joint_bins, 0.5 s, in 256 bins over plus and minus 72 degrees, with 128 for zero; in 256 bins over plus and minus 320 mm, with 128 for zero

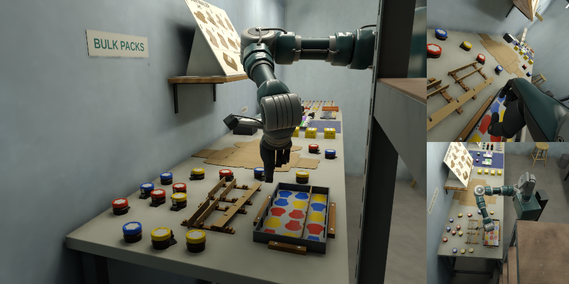R joints 95 6 -116 108 -85 106 11, 380 -22 91, 1 -9 -100, 0 -100 9, 21, tips 17 22 106, 17 72 107, 6 44 74, -10 40 66, -21 39 60. Torso joints 693. Base. Camera 427 739 367, 11 -97 -23, -99 -11 -3

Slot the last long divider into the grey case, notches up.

138 134 115 148 88 114 84 56 128 128 128 128 128 128 128 128 128 128 128 128 128 128 128 129 128 128 128
